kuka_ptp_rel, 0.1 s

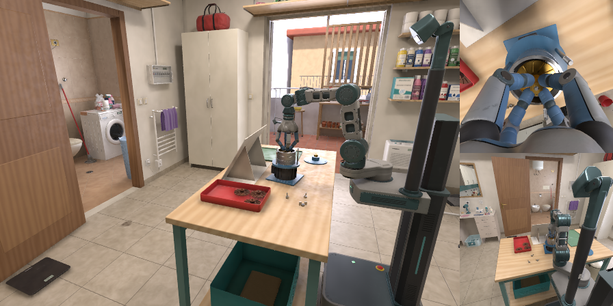R joints -41 53 5 101 0 75 151, 520 35 188, 0 0 -100, -96 -29 0, 17, tips 0 -17 157, 17 0 157, 0 18 157, -18 0 157. Torso joints 581. Base. Camera 291 1435 585, 36 -88 -29, -93 -38 -1

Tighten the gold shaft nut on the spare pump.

PTP_REL {A1 0.29, A2 -0.40, A3 -0.13, A4 0.16, A5 0.05, A6 -0.04, A7 -3.04}
GRIP(3.0)
SET_thumb({thumb_x 0.0, thumb_y -8.0, thumb_z 4.0})
SET_index({index_x 13.0, index_y 0.0, index_z 7.0})
SET_middle({middle_x 0.0, middle_y 13.0, middle_z 7.0})
SET_ring({ring_x -15.0, ring_y 0.0, ring_z 7.0})
